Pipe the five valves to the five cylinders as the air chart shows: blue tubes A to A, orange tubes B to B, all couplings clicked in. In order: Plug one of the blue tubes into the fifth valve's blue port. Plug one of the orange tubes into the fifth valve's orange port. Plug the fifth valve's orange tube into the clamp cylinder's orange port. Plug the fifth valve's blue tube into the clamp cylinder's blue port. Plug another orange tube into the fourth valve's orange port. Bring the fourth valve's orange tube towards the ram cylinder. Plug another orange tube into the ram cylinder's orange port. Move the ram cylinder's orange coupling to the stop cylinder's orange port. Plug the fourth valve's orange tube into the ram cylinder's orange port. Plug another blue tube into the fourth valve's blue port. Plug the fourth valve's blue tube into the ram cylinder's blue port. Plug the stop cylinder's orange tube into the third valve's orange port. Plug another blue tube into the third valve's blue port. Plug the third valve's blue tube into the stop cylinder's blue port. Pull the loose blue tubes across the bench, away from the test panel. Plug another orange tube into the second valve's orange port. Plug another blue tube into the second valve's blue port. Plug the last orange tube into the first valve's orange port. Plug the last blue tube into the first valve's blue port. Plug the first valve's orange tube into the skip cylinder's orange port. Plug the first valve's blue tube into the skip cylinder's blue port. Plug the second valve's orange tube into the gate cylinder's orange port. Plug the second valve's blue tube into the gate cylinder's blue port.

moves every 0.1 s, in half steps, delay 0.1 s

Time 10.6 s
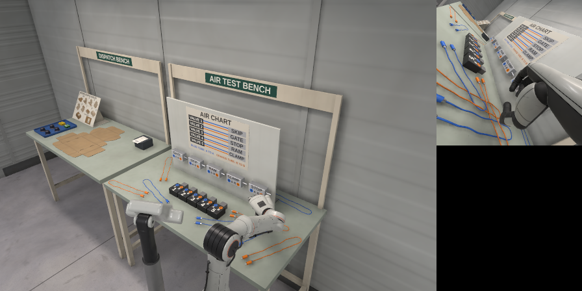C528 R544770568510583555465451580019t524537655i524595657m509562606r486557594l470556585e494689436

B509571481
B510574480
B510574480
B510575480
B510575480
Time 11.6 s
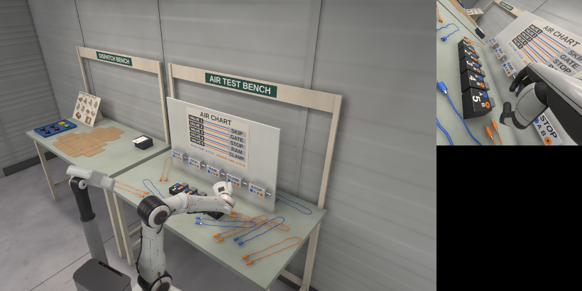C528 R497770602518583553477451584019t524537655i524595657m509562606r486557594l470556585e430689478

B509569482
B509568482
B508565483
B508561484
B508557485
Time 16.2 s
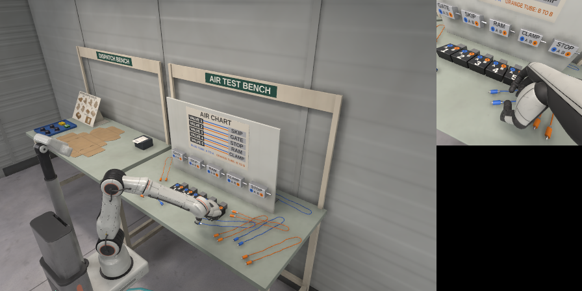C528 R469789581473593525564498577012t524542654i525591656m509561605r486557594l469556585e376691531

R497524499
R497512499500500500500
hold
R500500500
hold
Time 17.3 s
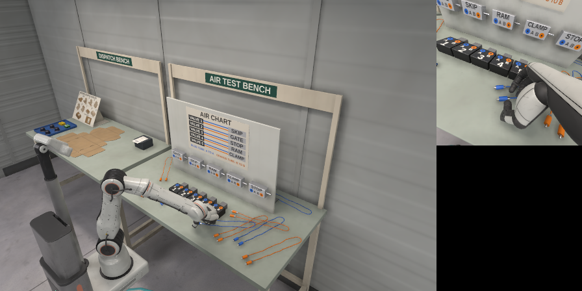C528 R465798583472593524564500577012t524542654i525591656m509561605r486557594l469556585e376691532

R490526506
R494522502
R498514501
R500506500
R499504498
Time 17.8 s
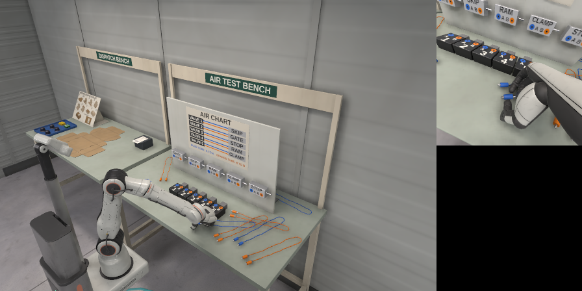C528 R463803585472593524564499577012t525542654i525591656m509561605r486557594l469556585e377691532

Rt500499501
hold
Rt499499501
hold
Rt499502501i500498501
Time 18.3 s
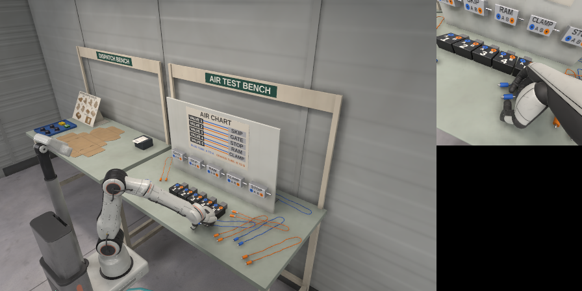C528 R463803585472593524564499577012t525542654i525591656m509561605r486557594l469556585e377691532

Rt499504501i500496501
hold
Rt499503500i500495500
Rt500502500i501495500
Rt500502500i501495500
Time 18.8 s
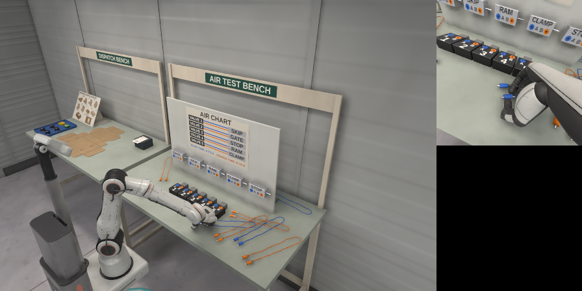C528 R463803585472593524564499576006t525546654i525586656m509561605r486557594l469556585e377691532

Rt500502500i501495500
Rt499503500i500495500
Rt499500500i500499500
Rt500505498i501495497m500500497r500500497l501500498
Rt501510496i502491495m500499495r500500496l501501496
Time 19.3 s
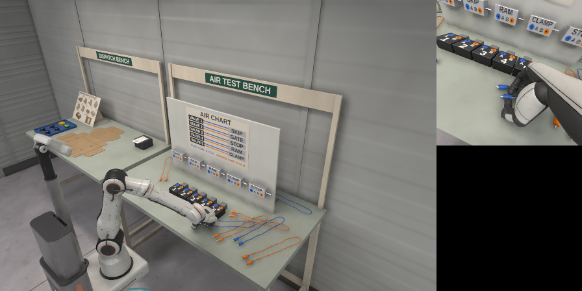C528 R463803585472593524564499576002t525548654i526582657m509561605r486557594l469556585e377691532

Rt501511496i502489495r500500496
Rm500500495r500500496l501501496
Rm500500495r500500496l501501497
Rt500510496r500500496l501501497
Ri501490496m500500496r500501496l500501497
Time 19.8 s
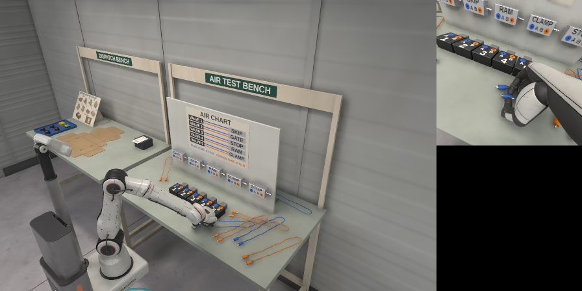C528 R463803585472593524564499577000t526550654i527580655m509561597r486557587l470557579e377691532

Rm500500496r500501496l500500497
Rt500511496m500500496r499501496l500501497
Rm500501496r499501496l500501497
R497504499
Rm500502498r500502498l500501498
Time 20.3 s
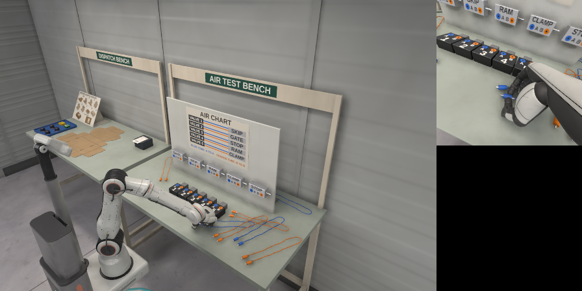C528 R463803585472593524564499577000t525550654i526580656m509562591r486558581l469559574e377691532

hold
hold
R497498499t501517493i503484492m500501500r499501500
R497492499t502520490i504481489
R500482500t502519491i504482490m500501499r499501499
R500472500t501515493i503485493m500501498r500502498l500500499
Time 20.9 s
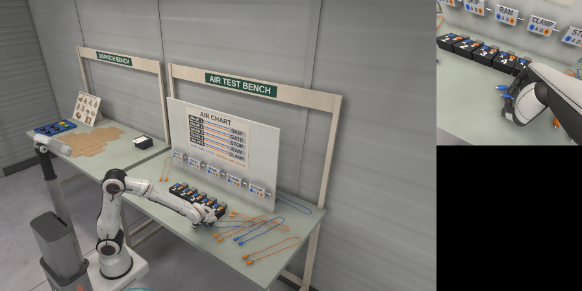C528 R463802585472593524564500577000t525551654i526579656m509564590r485560580l469560572e376691532

R500462500t500511495i502490495
R500458500t500510496i502490496
R500460500
R497470499m500500501
R499482498
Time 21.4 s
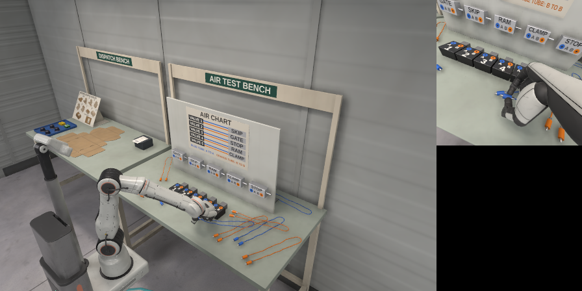C528 R463792585472593524564499576000t525550655i526580657m509565588r486562578l468560571e372690532

R500490500
hold
hold
hold
R502482499499500498500
R506462498498498497500
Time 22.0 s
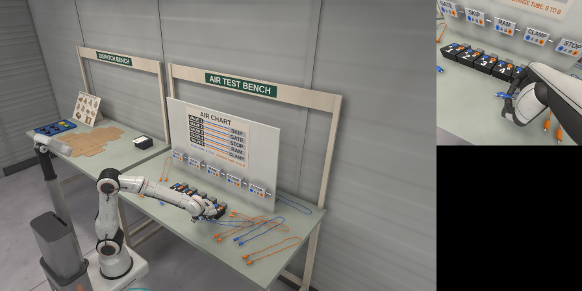C528 R463791585472593524564500577000t525550655i526579657m509565589r486562578l468560571e371690532

R518438498497496492500t501511495i502489494r500500501l501500501
R527424497497496488500t501510495i502490494
R531412497496494486500
R536402496494492483500
R537402498493492481500t501513494i502488494
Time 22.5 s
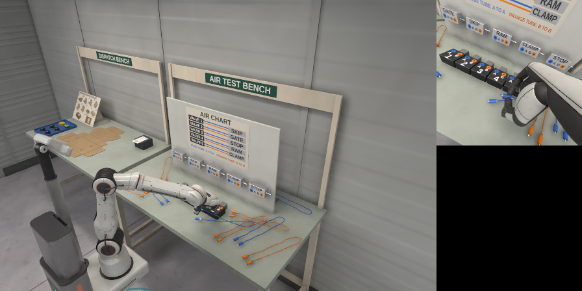C528 R469774584479595521562496579000t525550655i526579657m509565589r486562579l469560572e367689531

R535402499493492478500t501512494i502489494
R534402497492490477500t501511495
R531398497492490477500i501490495
R529398498494490475500t501510495
R525398498493490474500
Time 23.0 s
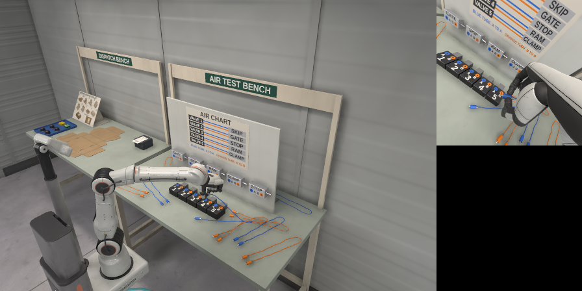C528 R479748583497599513553491584000t525550655i527579657m509565589r486562579l469560572e365689531

R521398499492490472500t501511495i502489494
R516398499492490472500i502490494
R512400500492488472500i502489494
R507400500491488470500t501514494i503487493
R501398502490488469500t500511495i502489494
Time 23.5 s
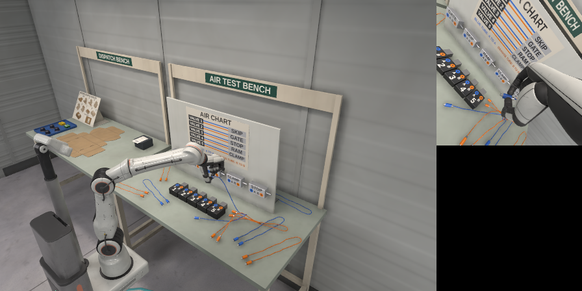C528 R485723582519598507543486589000t525550655i526579657m509565589r486562579l469560572e365689531

R495400503491488470500t501514494i503487493
R488400508492488469500t501516493i502485492
R482404509492490469500t502518491i503483490
R473404513490488469500t502519490i503481489
R464404518490488469500t502521489i504480488
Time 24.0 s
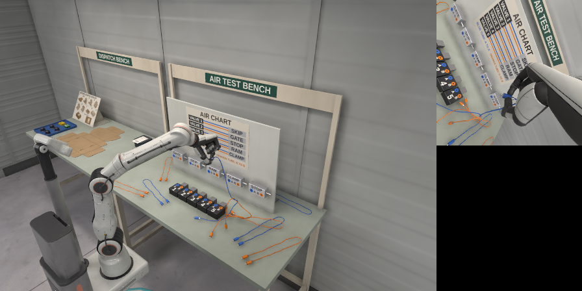C528 R486692584548588501527484595000t525551655i526579657m509565589r486562579l469560572e362688531

R459410521491488470500
R451412524492488469500
R445416525492488472500
R437416528492488472500
R437426531493490474500
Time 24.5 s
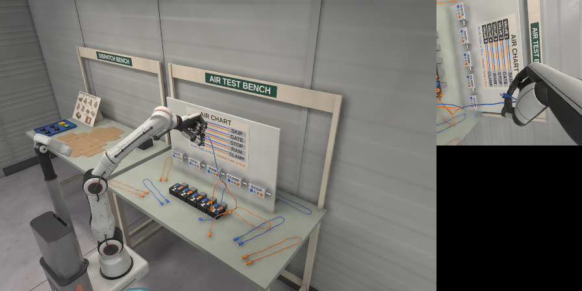C528 R475667590571571500512488599000t526551655i527579657m509565589r486562579l469560572e355688530

R432428534493490474500
R428434536492490477500
R425434538495490477500
R425442538494490480500
R422442538494490480500
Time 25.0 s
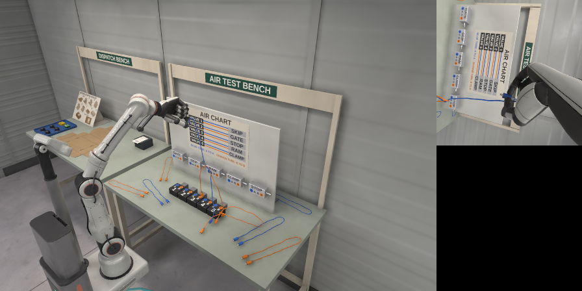C528 R457647599585553502501494600000t526551655i527579657m509565589r486562579l469560572e349689526

R432452534496492483500
R444462528496494486500
R456472523496494490500
R469480518498494494500
R483488511500496496500
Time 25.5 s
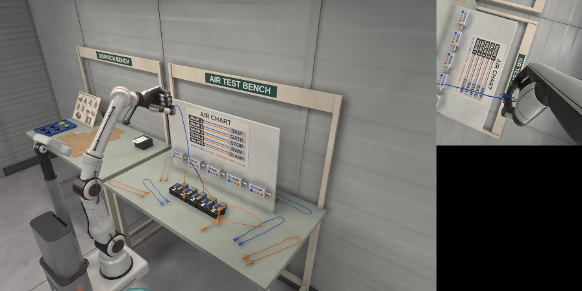C528 R440635608592539505495499600000t526551655i527579657m509565589r486562579l469560572e351689523

R492494505
hold
hold
hold
hold
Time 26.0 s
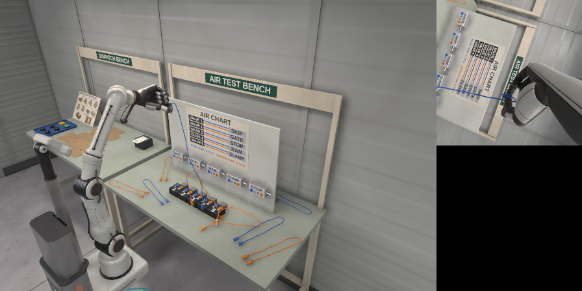C528 R438633609592538507493500600000t526551655i527579657m509565589r486562579l469560572e351689523

hold
R502500499
hold
hold
R501500497
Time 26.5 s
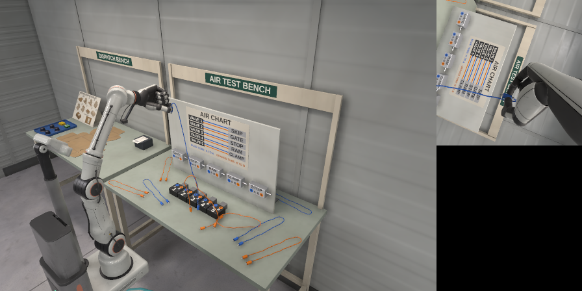C528 R438633609592538507493500600000t526551655i527579657m509565589r486562579l469560572e351689523

hold
hold
hold
hold
hold
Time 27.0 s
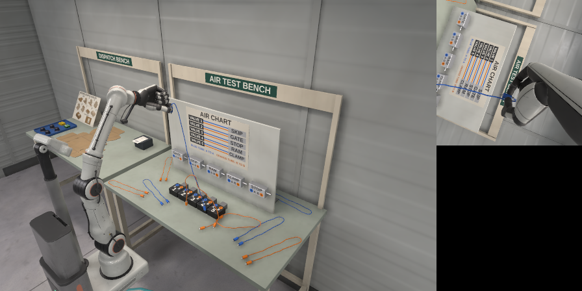C528 R438633609592538507493500600000t526551655i527579657m509565589r486562579l469560572e351689523

hold
hold
hold
hold
hold
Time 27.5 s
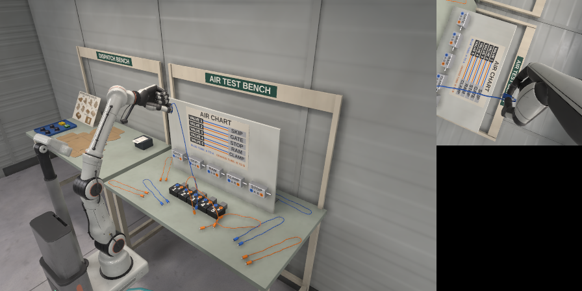C528 R438633609592538507493500600000t526551655i527579657m509565589r486562579l469560572e351689523

hold
hold
hold
hold
hold
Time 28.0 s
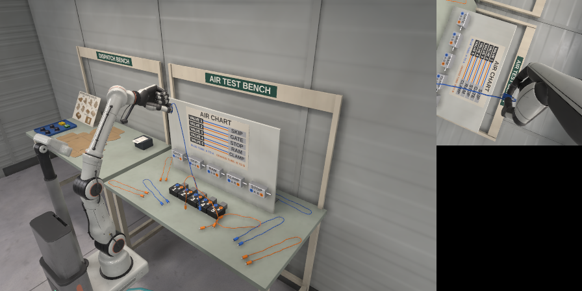C528 R438633609592538507493500600000t526551655i527579657m509565589r486562579l469560572e351689523

hold
hold
hold
hold
hold
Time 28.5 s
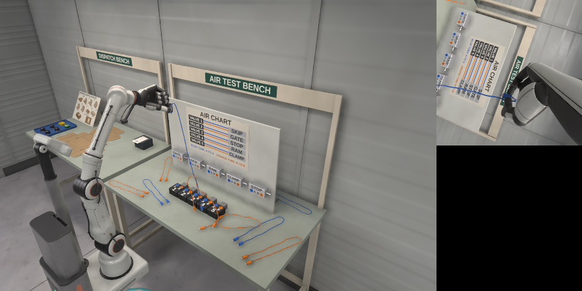C528 R438633609592538507493500600000t526551655i527579657m509565589r486562579l469560572e351689523

hold
hold
Rt503521489
hold
hold
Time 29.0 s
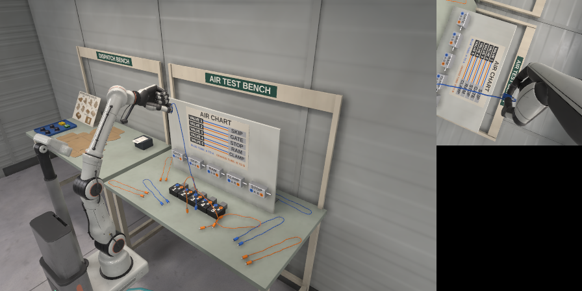C528 R438633609592538507493500600000t526551655i527579657m509565589r486562579l469560572e351689523

hold
hold
hold
hold
hold
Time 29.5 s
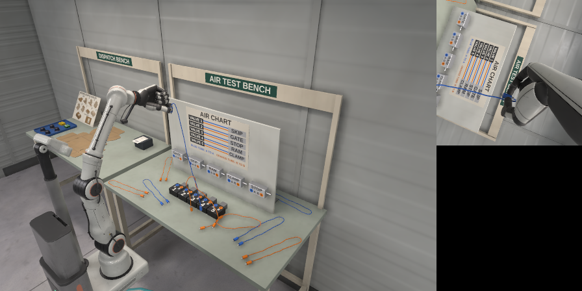C528 R438633609592538507493500600000t526551655i527579657m509565589r486562579l469560572e351689523

hold
hold
hold
hold
hold
